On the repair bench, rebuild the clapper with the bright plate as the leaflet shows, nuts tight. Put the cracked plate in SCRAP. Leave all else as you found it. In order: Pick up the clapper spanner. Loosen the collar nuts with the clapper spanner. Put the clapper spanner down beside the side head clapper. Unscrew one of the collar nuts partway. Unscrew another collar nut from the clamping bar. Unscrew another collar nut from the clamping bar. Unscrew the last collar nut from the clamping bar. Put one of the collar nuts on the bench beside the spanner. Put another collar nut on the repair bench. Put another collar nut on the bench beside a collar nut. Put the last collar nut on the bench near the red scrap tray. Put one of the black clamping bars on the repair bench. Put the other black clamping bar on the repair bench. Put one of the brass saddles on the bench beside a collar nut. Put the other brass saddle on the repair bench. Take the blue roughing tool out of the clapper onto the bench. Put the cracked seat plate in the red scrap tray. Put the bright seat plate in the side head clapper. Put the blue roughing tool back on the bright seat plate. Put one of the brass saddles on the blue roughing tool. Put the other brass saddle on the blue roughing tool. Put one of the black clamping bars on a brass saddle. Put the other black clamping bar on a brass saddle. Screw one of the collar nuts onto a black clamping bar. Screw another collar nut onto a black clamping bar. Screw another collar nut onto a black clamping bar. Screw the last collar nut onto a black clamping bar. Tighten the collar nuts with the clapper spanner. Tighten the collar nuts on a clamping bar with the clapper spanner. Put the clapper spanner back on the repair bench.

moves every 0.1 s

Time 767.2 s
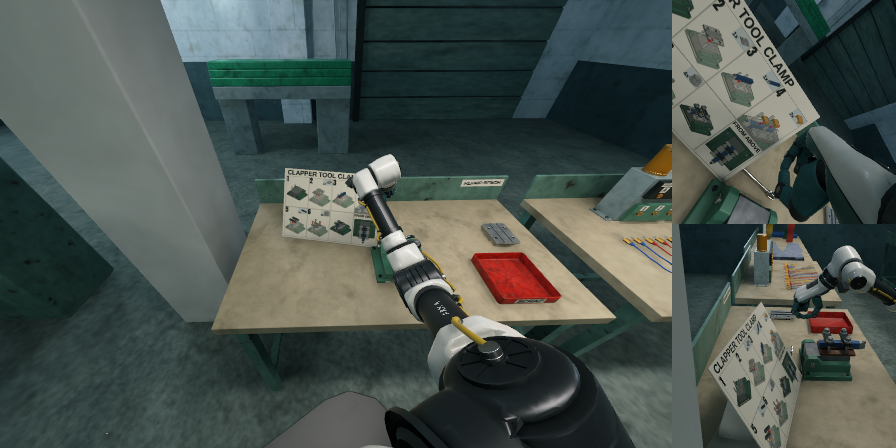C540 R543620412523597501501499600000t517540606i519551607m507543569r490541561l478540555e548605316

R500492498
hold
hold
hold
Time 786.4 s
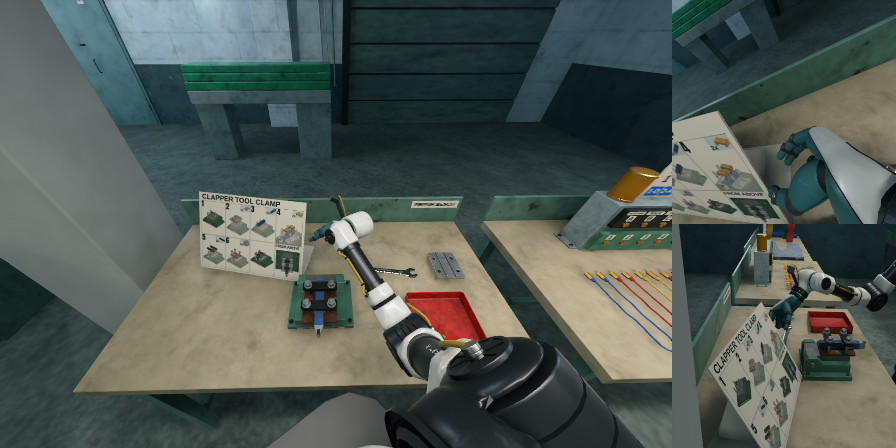C540 R482639392417555504531541586036t515521624i524573626m507572626r490540566l478539559e542625295

R494498499
hold
hold
hold
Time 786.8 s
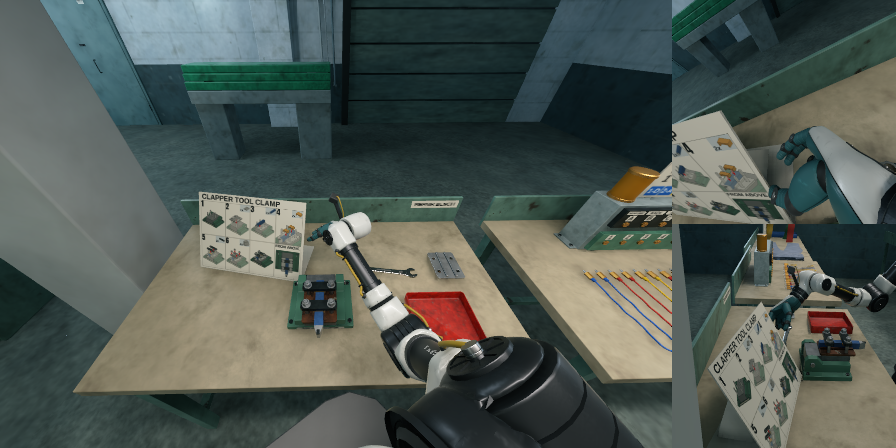C540 R481639392416555504531541586036t515521624i524573626m507572626r490540566l478539559e540626295

R495498499
R491498500
R485498501501500501500
R481498502
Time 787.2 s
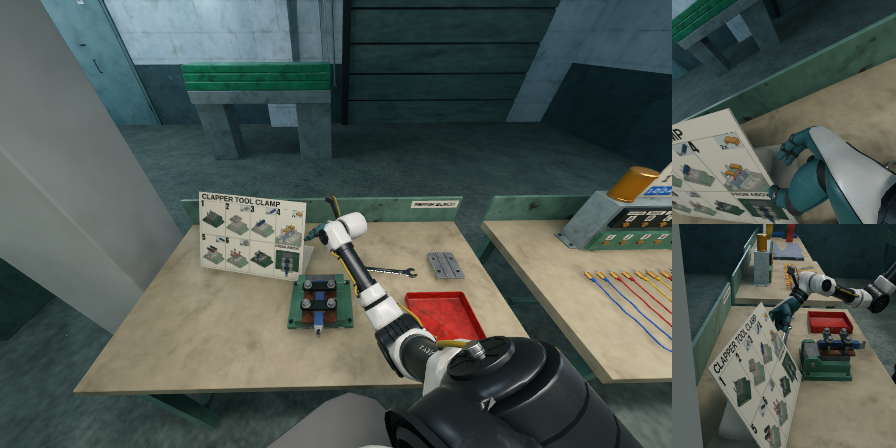C540 R477639393416554504530541586036t515521624i524573626m507572626r490540566l478539559e537626295

R478498502
R478498502
R482497501
R488498500
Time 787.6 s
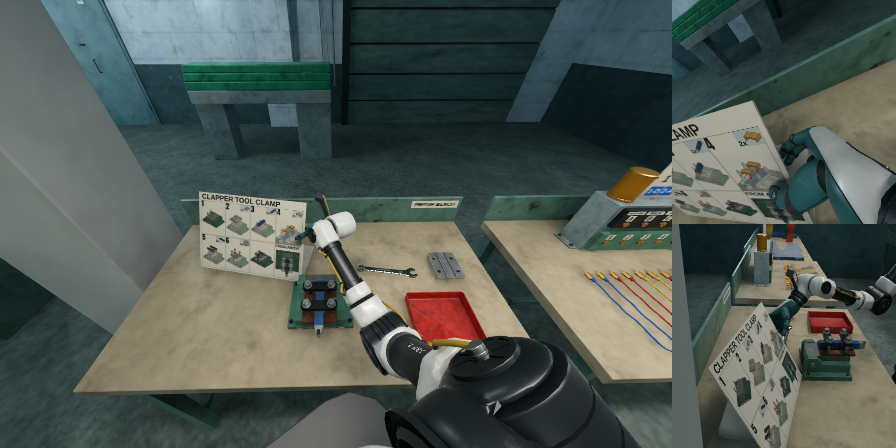C540 R469639394416554504530541586036t515521624i524573626m507572626r490540566l478539559e529625296

R494498500
hold
hold
R499498498
hold
